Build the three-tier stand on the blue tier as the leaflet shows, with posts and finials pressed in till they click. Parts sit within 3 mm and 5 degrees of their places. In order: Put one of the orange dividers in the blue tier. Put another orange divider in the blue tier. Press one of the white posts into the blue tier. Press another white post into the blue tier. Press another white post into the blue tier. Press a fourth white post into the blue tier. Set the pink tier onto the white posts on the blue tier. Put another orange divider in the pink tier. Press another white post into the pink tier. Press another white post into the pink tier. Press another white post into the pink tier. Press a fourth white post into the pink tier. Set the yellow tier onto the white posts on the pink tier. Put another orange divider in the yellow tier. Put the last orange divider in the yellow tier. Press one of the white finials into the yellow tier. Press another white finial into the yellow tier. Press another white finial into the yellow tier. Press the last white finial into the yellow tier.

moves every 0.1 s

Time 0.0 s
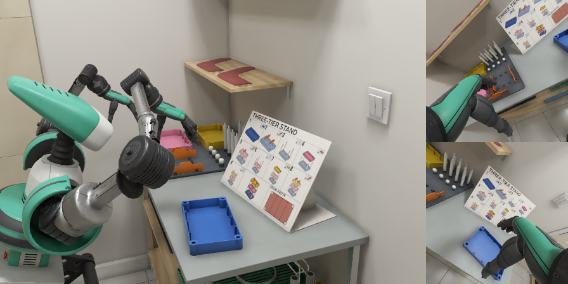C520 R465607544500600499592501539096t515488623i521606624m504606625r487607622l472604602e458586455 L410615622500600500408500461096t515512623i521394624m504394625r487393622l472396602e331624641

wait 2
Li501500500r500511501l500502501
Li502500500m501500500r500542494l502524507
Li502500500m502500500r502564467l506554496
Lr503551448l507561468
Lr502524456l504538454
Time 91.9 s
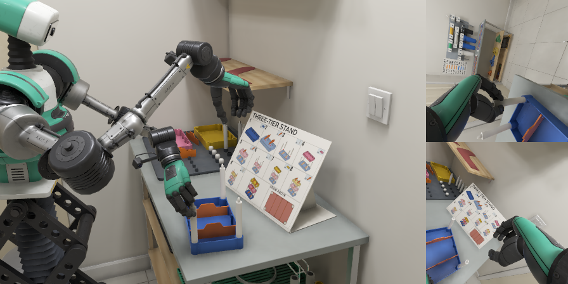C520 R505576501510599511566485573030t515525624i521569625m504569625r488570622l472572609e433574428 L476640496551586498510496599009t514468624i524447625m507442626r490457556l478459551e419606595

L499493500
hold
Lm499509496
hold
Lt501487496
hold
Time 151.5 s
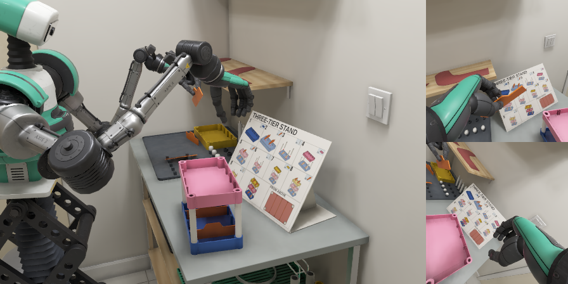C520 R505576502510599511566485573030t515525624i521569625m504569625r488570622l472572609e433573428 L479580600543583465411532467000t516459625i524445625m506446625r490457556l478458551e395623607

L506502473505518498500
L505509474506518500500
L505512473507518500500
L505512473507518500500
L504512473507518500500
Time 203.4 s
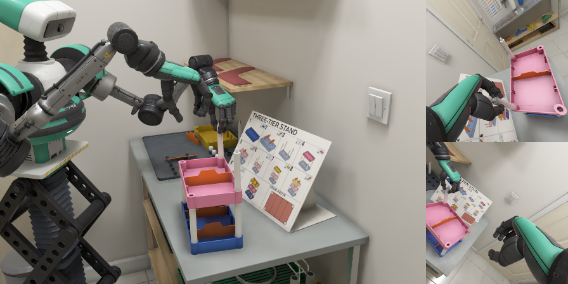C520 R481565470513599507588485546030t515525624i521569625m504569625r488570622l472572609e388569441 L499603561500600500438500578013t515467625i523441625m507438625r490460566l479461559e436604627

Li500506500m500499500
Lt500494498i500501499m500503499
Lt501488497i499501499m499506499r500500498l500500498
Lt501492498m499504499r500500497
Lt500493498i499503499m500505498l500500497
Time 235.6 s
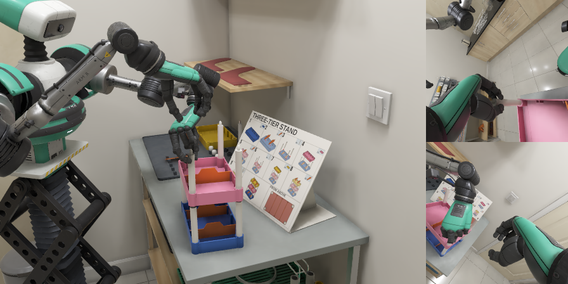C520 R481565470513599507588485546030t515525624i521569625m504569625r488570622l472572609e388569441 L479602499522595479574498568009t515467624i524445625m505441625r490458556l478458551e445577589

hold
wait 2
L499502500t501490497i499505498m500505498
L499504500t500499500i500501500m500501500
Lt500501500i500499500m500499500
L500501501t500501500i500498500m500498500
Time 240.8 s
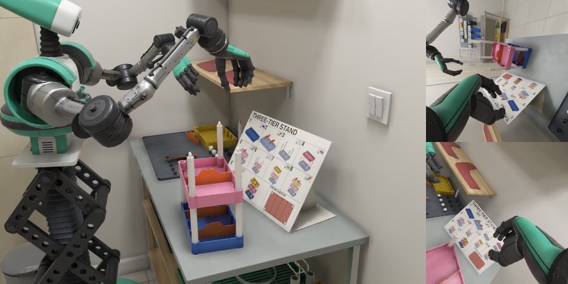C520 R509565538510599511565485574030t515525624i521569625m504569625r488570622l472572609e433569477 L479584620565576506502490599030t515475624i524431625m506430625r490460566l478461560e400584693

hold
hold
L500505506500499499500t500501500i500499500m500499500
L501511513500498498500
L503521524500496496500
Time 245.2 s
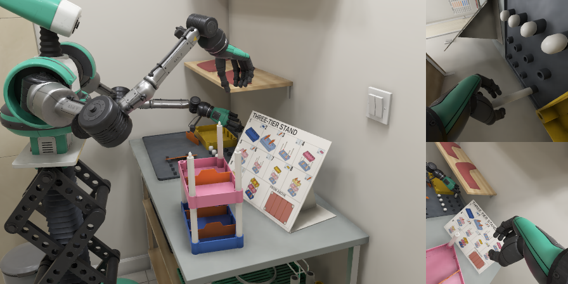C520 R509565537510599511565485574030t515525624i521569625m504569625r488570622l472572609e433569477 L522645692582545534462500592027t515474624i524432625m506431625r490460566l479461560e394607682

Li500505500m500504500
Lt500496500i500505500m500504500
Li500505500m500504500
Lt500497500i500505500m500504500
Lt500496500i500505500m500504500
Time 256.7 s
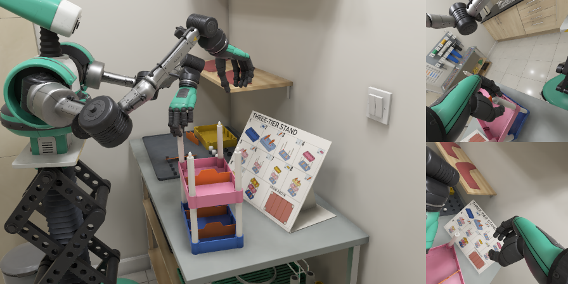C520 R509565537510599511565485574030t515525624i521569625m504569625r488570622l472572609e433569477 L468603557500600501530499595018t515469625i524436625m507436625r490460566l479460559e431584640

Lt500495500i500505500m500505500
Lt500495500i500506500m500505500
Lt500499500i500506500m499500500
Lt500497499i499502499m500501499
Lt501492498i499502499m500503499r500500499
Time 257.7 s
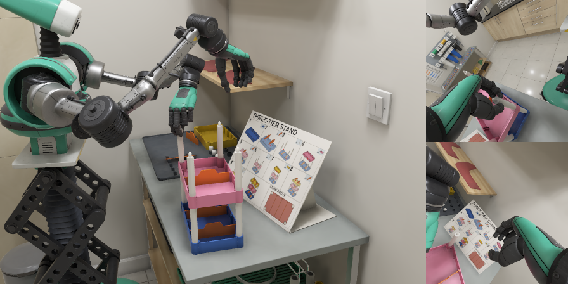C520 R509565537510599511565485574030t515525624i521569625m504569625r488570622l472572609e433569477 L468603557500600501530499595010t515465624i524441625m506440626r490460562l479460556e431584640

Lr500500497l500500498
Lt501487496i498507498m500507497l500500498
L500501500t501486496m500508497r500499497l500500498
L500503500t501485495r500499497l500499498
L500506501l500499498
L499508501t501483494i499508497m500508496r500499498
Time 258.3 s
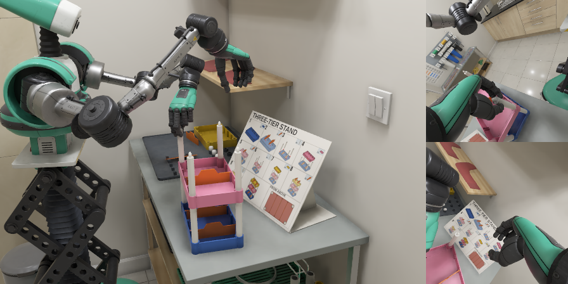C520 R509565537510599511565485574030t515525624i521569625m504569625r488570622l472572609e433569477 L467603557501600501530499595009t515465624i523441625m506440625r490459557l479459552e431584640

L500510501t502482494i499509497m500509496l500499499
L501512500t502480493i498510497m500510496r500499499
L501513500r499498499
L501512501t502480492
L501512501
L501509501
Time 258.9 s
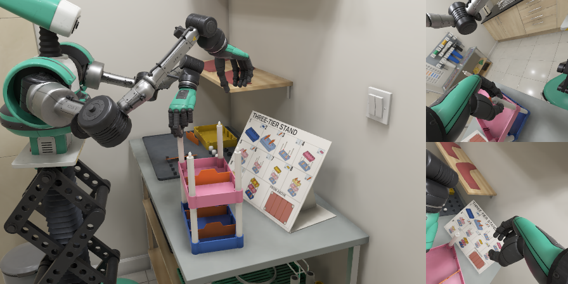C520 R509565537510599511565485574030t515525624i521569625m504569625r488570622l472572609e433569477 L467604556501600500530500595009t515465624i523442625m506440625r490457556l478458551e431585640

L501503501
L501498501
L500496501
L500494501
L499493500t501486495i499507497m500507497
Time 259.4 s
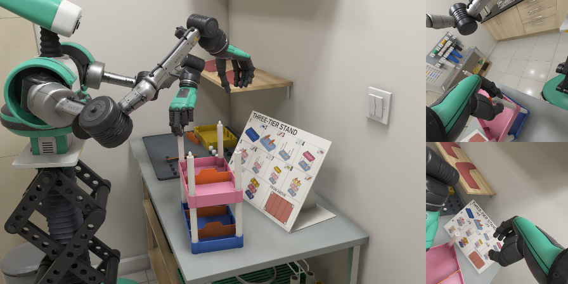C520 R509565537510599511565485574030t515525624i521569625m504569625r488570622l472572609e433569477 L468603557500600501530499595009t515465624i524442626m506440625r490457556l478458551e431584640

L499494500t502484495i499508497m500508497
Lt502482494m500510496
Lt502480493i498509497
Lm499511495
hold
Li497510496
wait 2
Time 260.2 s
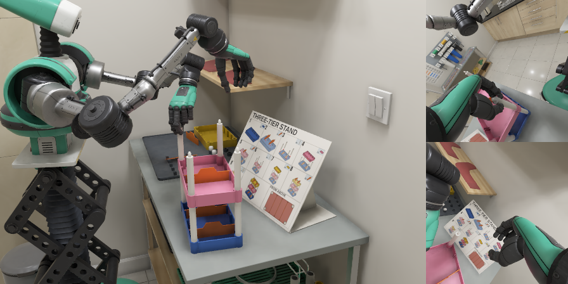C520 R509565537510599511565485574030t515525624i521569625m504569625r488570622l472572609e433569477 L468602557500600501530499595009t515465624i524442625m506440625r490457556l478458551e432583640

L500503500t501490497i499505498m500505498
L500506500t501500500i501500500m500500501
Lt500501500i500499500m500499500
Lt500501500i500498500m500498500
Lt500501499i500498500m500497499
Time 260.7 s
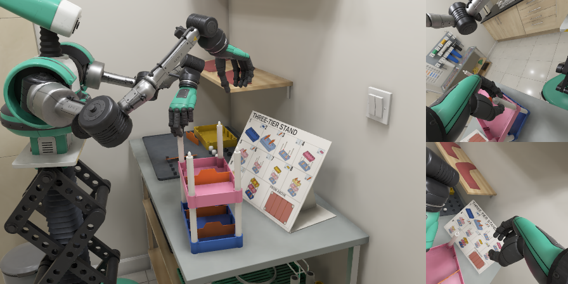C520 R509565537510599511565485574030t515525624i521569625m504569625r488570622l472572609e433569477 L468603557500600501530499595014t515468625i524440625m506438626r490457556l478458551e431584640

Lt500502500i500497500m500497500
Lt500508500i500491500m500492500r500501504l501502502
L499498500t500510500i500491500l501502503
L499495500t500507500r500502507l501502506
L500487500
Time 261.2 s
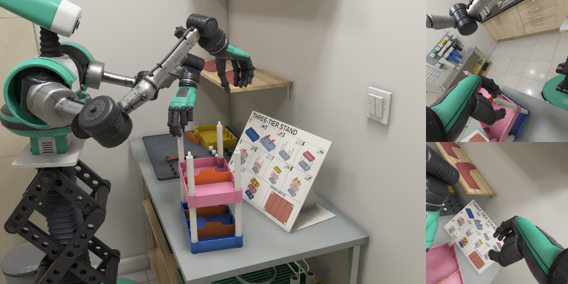C520 R509565537510599511565485574030t515525624i521569625m504569625r488570622l472572609e433569477 L467602557500600501530499595031t515477624i524431625m506430625r490459560l479460555e431584640

L500478500t500496500i499502500m500501500r500501506l500501505
L498473505500498500500t500493500i499506500m500505500l500500503
L495474513500495501500
L492481526501490501500t500495500i500506500m500505500e497497527
L488490538501485501500t500496500i500504500m501505500e492504541
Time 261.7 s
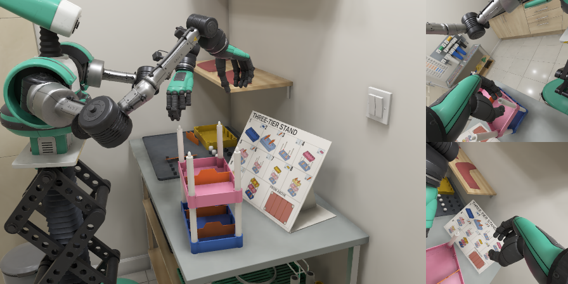C520 R509565537510599511565485574030t515525624i521569625m504569625r488570622l472572609e433569477 L465591563500600502520498598018t515470625i523437626m506436625r490460566l479461560e432580644

L486496546501482501500t500496499i500503499m500502499r500500499
L485499549501481501500t499500500i500501500m500501500r501500500
L484500549502481501500t500498499i500502499m500502499
L484500549502481502500t501492498i500505499m500505499r500500498l500500498
L484499549502481502500t502485495i499508497m500507497r500500497
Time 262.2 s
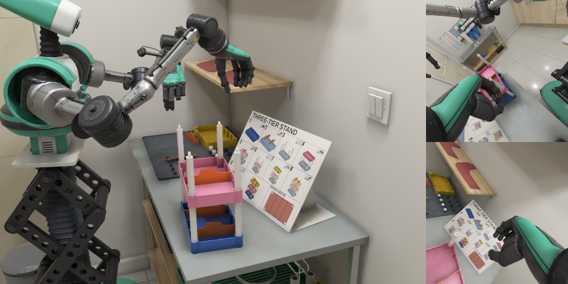C520 R509565537510599511565485574030t515525624i521569625m504569625r488570622l472572609e433569477 L457590588498600503487497599007t516463623i523442624m506441624r490460565l479461559e422585669

L484499549502480502500t500503501i500498501m500499501r499500500l500500499
L484500549501480502500t499507502r500500502l500500501
L484500549501481502500i501495502m500496502
L485500549502481502500r500500501
L485499549502480502500
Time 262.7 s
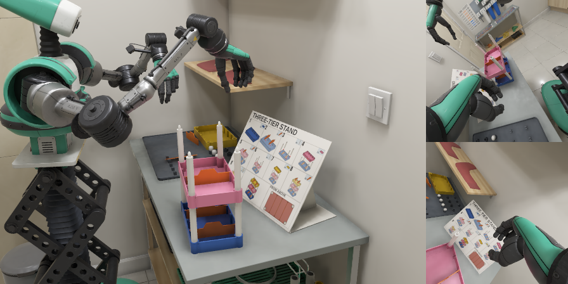C520 R509565537510599511565485574030t515525624i521569625m504569625r488570622l472572609e433569477 L449590610495600503457495590013t515467624i524439625m506439625r490460566l478461559e403585690

L485500550502480501500e449485536
L485500550502481501500
L490505548501482501500
L498512546501483502500
L507521544501484502500
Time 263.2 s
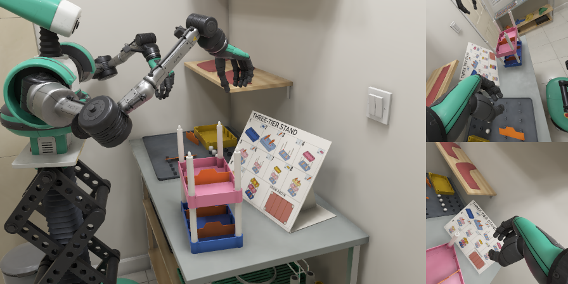C520 R509565537510599511565485574030t515525624i521569625m504569625r488570622l472572609e433569477 L443593637492600502428492569013t515467624i524439625m506439625r490460566l478461559e375576705

L515527543502484501500
L519531543502484501500
L519531543501485501500
L519532543501485501500
L519532542501485500500
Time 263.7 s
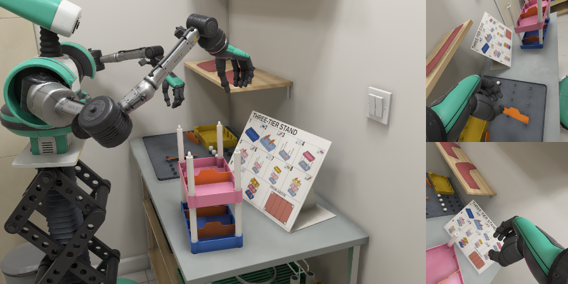C520 R509565537510599511565485574030t515525624i521569625m504569625r488570622l472572609e433569477 L453609659489599501412489546013t515467624i524439625m506439625r490460566l478461559e362568707

L519532542502485500500
L519531542502485500500
L519531542501484500500
L519532542501484500500
L519532542501485501500
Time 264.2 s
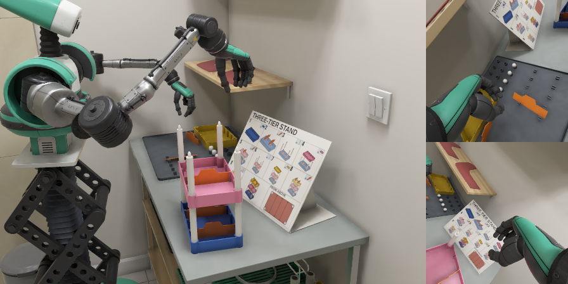C520 R509565537510599511565485574030t515525624i521569625m504569625r488570622l472572609e433569477 L462625681488599500403488521013t515467624i524439625m506439625r490460566l478461559e362571707

L519533542501485501500
L519532542501484500500
L519532541502484500500
L519532541502485501500
L520532541501485501500e520522491
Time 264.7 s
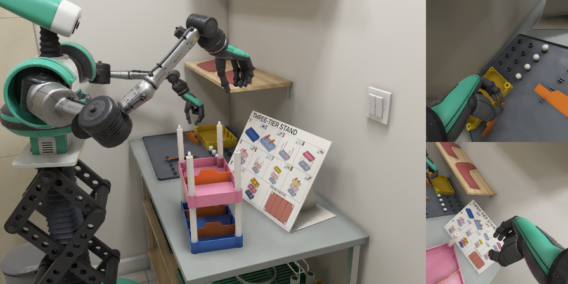C520 R509565537510599511565485574030t515525624i521569625m504569625r488570622l472572609e433569477 L471642703486599497401486494013t515467624i524439625m506439625r490460566l478461559e369582704

L519531540501485500500e522518491
L519530538502485500500
L515525530502488500500
L511517521501492500500
L507509511501496500500
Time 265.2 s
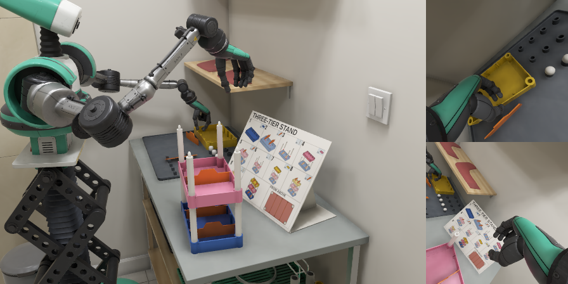C520 R509565537510599511565485574030t515525624i521569625m504569625r488570622l472572609e433569477 L478653719486599496404485475013t515467624i524439625m506439625r490460566l478461559e380590700

hold
hold
hold
hold
hold
L500503500500500499500
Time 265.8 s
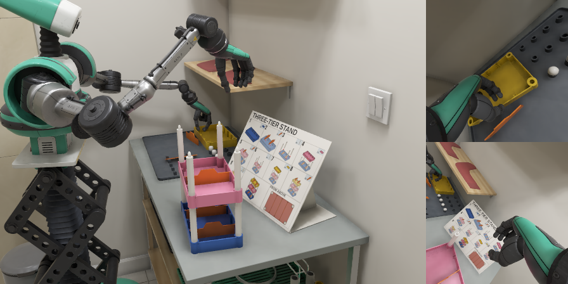C520 R509565537510599511565485574030t515525624i521569625m504569625r488570622l472572609e433569477 L479654720486599496405486473013t515467624i524439625m506439625r490460566l478461559e381591699

L499507499
L499512498500500499500
L499516498500500499500
L500519499
L500518500
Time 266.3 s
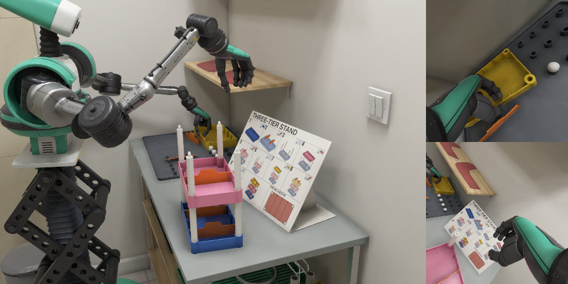C520 R509565537510599511565485574030t515525624i521569625m504569625r488570622l472572609e433569477 L479662719488599496404487474013t515467624i524439625m506439625r490460566l478461559e381593698

L500515499
L500509500
L500505500
hold
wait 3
Lt500495500i500505500m500505500
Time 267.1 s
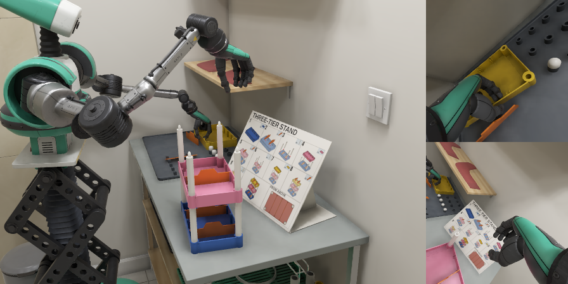C520 R509565537510599511565485574030t515525624i521569625m504569625r488570622l472572609e433569477 L479665719488599496404487474013t515467624i524439625m506439625r490460566l478461559e382595697

hold
Li500506500m500505500
Lt500496500i500506500m500505500
Lt500496500i500506500m500505500
Lt500500499i499502500m500501500
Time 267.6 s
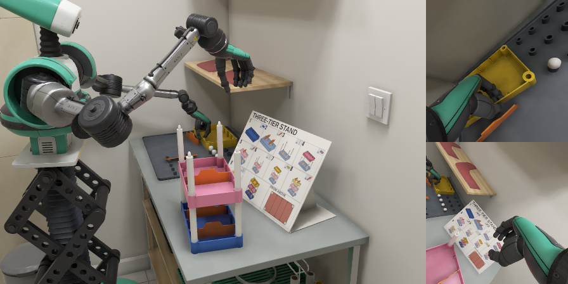C520 R509565537510599511565485574030t515525624i521569625m504569625r488570622l472572609e433569477 L479665719488599496404487473001t515462625i525446626m506446626r490460566l478461559e382595697

Lt500496498i499503498m500501498r500500499l501500499
Lt500495498i499503498r500500497l501500497
Lt501491498i500502499m500503499
Li500501499r500500497
Lt501492498r500500497l500500498
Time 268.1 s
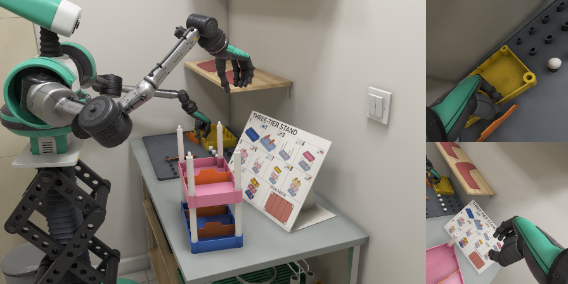C520 R509565537510599511565485574030t515525624i521569625m504569625r488570622l472572609e433569477 L479665719488599496404487473000t515463624i524449626m506448624r490460563l479461557e382595697

hold
hold
L499497500501500496500r500499498l500499499
L498494500502500491500
L497492501504499486500
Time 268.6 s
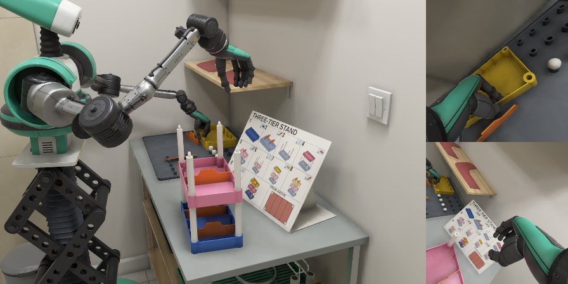C520 R509565537510599511565485574030t515525624i521569625m504569625r488570622l472572609e433569477 L479665719491600497404491473000t515463625i524449626m506448625r490459560l479460554e379594698

L497492501505499483500
L496494500506500481500
L496496499505500480500
L496498499505500480500
L497499499505500481500
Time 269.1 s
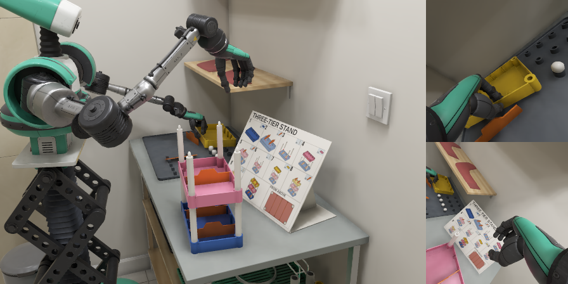C520 R509565537510599511565485574030t515525624i521569625m504569625r488570622l472572609e433569477 L478662719525596507407526474000t515464625i524449626m506448625r490459560l478460554e365592701

L496499499504500484500
L496500500503500487500
L497499501
L499500501501500497500t503492498i500501499m499504497r500499499l500500499
L501498501501500499500
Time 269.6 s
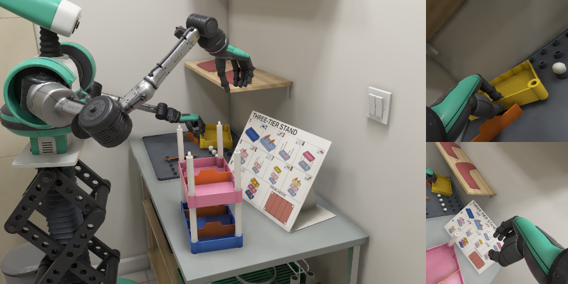C520 R509565537510599511565485574030t515525624i521569625m504569625r488570622l472572609e433569477 L478661719542590511413544476002t514464625i524449626m506446626r490459559l478460554e358600697

L500500500
hold
Lt503488497i499501499m500506497
L499498499501500498500t504482494i498504498m500509495
L498496500501500495500t505477491i498507497m499512494r499500499l501499499
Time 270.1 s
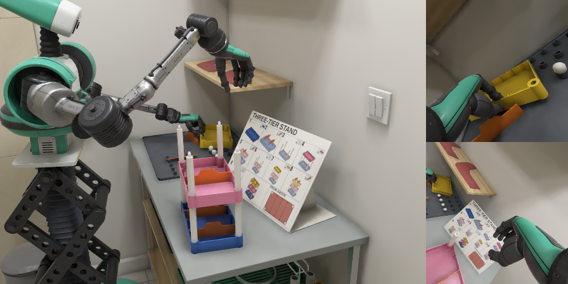C520 R509565537510599511565485574030t515525624i521569625m504569625r488570622l472572609e433569477 L478661719544589512414545476001t514464625i523448626m507446625r490458559l478460553e357601696

L497492500502499493500t505477491i498508496r499499498
L496487500503499493500i498508496l500499498
L497481500502500495500i498507497r500499498
L499478500501500497500
L500480500
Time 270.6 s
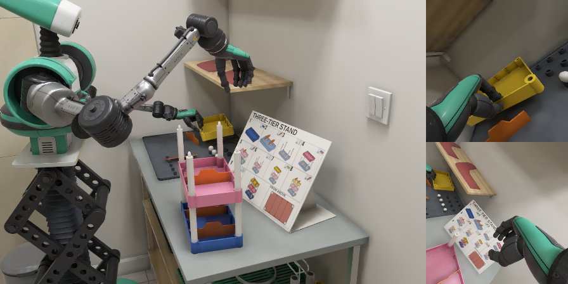C520 R509565537510599511565485574030t515525624i521569625m504569625r488570622l472572609e433569477 L477653719551585514418553477000t515463625i523450626m505448625r490457556l478458551e352604694

L500487500
L500493500
hold
hold
hold
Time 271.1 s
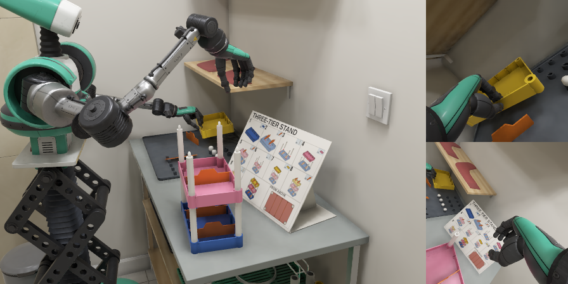C520 R509565537510599511565485574030t515525624i521569625m504569625r488570622l472572609e433569477 L477651719551585514418553477000t515463625i523450626m505448625r490457556l478458551e352602695

hold
L496493496501498499500
L491485491501495499500
L483473482500490499500
L478464476500486500500
